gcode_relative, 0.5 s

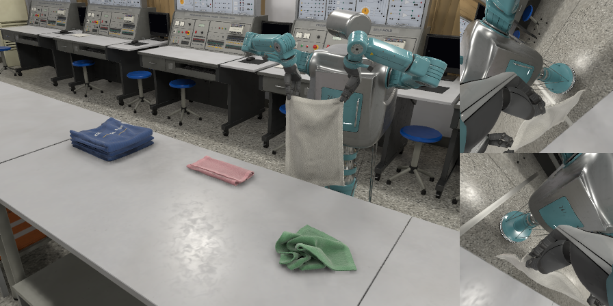R 434 -102 1121, 36 16 -92, -93 15 -34, 0, tips 17 36 125, 21 51 126, 4 49 127. L 437 123 1156, 29 -28 -92, 96 1 30, 0, tips 15 -39 125, 21 -49 125, 4 -48 126. Base. Camera 1842 641 1598, -72 -55 -42, -60 80 0

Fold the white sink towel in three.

T1 G91 G1 X1.0 Y-2.1 Z22.0 A-4.5 B2.3 C4.0 S0.0
T2 G91 G1 X0.9 Y0.5 Z-3.1 A-1.3 B-0.7 C-1.1 S0.0
